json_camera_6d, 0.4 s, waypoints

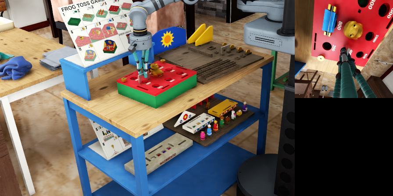R -19 -112 1734, 6 88 46, 96 -18 22, 13. Base. Camera 816, -8 -88 -46
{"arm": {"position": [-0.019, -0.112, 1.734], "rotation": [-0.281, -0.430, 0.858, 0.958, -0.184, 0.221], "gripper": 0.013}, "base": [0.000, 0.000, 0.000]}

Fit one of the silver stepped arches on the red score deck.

{"arm": {"position": [-0.018, -0.104, 1.738], "rotation": [-0.281, -0.431, 0.858, 0.958, -0.184, 0.222], "gripper": 0.000}, "base": [0.000, 0.000, 0.000]}
